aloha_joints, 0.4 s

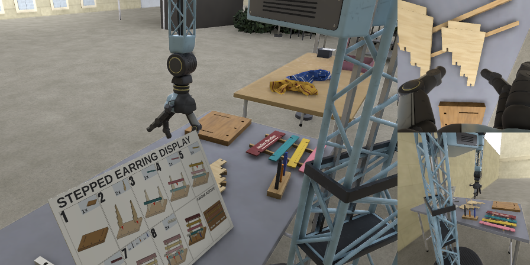R joints -28 74 4 108 -4 -2 -2, 483 293 118, -4 6 -100, 81 58 0, 81, tips 0 -54 176, 30 123 158, 0 51 178, -30 123 158. Torso joints 919. Base. Camera -525 686 662, 81 -38 -44, -42 -91 1
[-0.495, 1.292, 0.074, 1.894, -0.078, -0.034, -0.028, 0.53, 0.000, -0.054, 0.176, 0.030, 0.123, 0.158, 0.000, 0.051, 0.178, -0.030, 0.123, 0.158, 0.919, 0.000, 0.000, 0.000]

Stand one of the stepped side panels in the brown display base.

[-0.421, 1.387, 0.081, 1.769, -0.097, -0.007, -0.045, 0.53, 0.000, -0.054, 0.176, 0.030, 0.126, 0.155, 0.000, 0.050, 0.178, -0.030, 0.126, 0.155, 0.919, 0.000, 0.000, 0.000]
